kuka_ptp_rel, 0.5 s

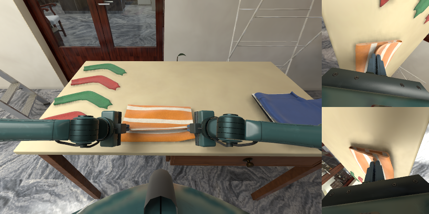R joints 66 51 -91 127 -150 61 -7, 446 -116 196, 58 27 -77, -80 0 -61, 4. L joints 78 53 -106 127 -152 55 1, 449 136 194, 60 -26 -76, 78 0 62, 2. Torso joints 380. Base. Head 0 45. Camera 111 0 642, 71 0 -70, 0 -100 0

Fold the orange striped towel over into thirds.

R: PTP_REL {A1 -0.74, A2 0.23, A3 -0.40, A4 -0.04, A5 -0.79, A6 -0.79, A7 -0.16}
R: GRIP(2.3)
L: PTP_REL {A1 -1.32, A2 0.49, A3 -0.24, A4 0.63, A5 -1.90, A6 -0.20, A7 0.80}
L: GRIP(2.6)
